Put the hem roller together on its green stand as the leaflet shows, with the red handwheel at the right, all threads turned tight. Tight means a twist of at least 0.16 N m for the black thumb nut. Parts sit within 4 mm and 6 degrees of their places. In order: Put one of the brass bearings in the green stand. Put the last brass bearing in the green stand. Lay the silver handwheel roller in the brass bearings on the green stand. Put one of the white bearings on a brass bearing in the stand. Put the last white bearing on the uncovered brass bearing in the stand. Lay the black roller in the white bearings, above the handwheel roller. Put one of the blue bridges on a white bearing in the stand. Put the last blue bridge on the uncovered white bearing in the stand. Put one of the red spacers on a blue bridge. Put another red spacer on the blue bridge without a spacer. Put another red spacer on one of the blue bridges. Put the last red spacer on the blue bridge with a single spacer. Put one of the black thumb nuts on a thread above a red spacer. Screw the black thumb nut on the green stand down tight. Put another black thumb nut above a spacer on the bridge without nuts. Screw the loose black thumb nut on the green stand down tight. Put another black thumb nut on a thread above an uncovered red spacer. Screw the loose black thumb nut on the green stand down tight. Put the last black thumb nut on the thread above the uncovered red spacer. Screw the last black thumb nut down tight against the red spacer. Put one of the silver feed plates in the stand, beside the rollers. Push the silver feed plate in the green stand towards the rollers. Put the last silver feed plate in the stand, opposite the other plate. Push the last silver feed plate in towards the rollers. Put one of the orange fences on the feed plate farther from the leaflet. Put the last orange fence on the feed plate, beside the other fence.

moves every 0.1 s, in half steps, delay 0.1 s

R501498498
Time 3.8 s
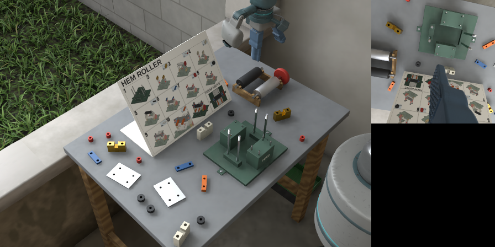C546 R552707515500600500421500438090e615605454

R501504498
R501516498e498520503
R503532500e499538502
R504546498e498548503
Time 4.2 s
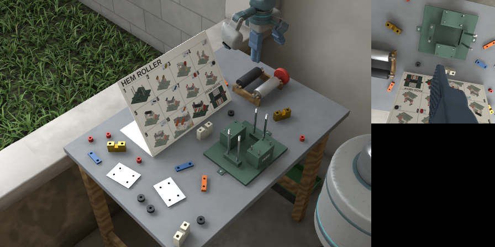C546 R552710515500600500421500438090e614606455

R501552498e496546505
R501550498e496546505
R501544498e498546503
R502538497e500544500
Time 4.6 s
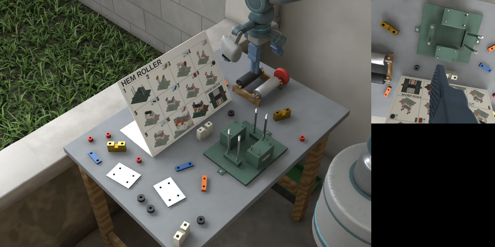C546 R552721515500600500421500438090e614615455

R502528497e501542498
Re501526498
hold
hold
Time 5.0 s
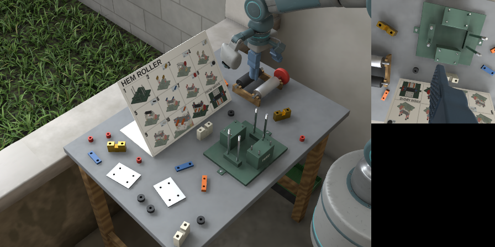C546 R552726515500600500421500438090e615623454

hold
hold
R521528512500482500500
R543558526500462500500
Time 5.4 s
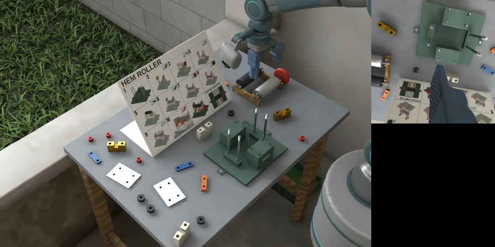C546 R552726515500600500422500437090e615623454

R562586538500446500500
R570596543500438500500
R575604545500432500500
R575606545500432500500
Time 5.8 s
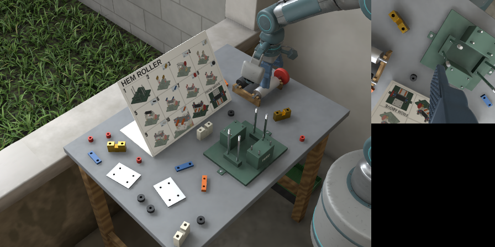C546 R565744523500600499453499412090e613625461

R575608545502432499500
R573606544503432501500
R567604541502434500500
R560600537502438500460
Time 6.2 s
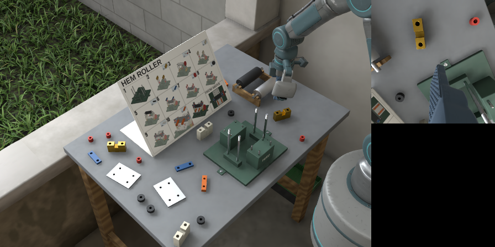C546 R580767533499600499501499400090e611631476

R544584527502450500460
R529562517502464498460
R513532505502482499460
R504508499503494499467
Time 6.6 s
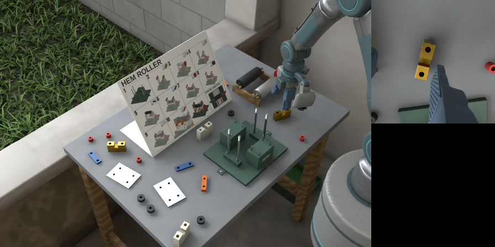C546 R588784539500600499533499406055e610640490

R501496498
hold
hold
hold
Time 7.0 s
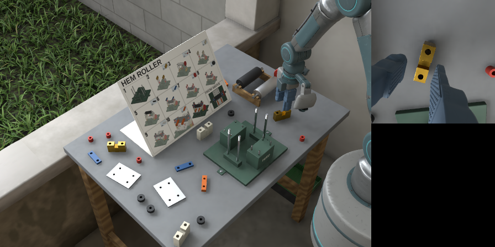C546 R588784539500600500534500406036e610640491

hold
hold
hold
R501496496
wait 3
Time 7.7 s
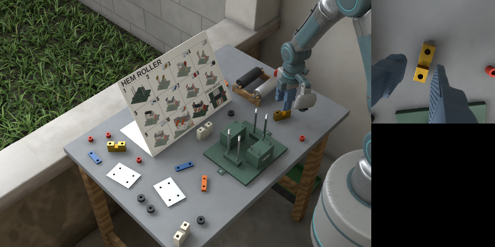C546 R588784538500600500534500406036e610640490

R498518499
R498538499
R497542501
R497534501
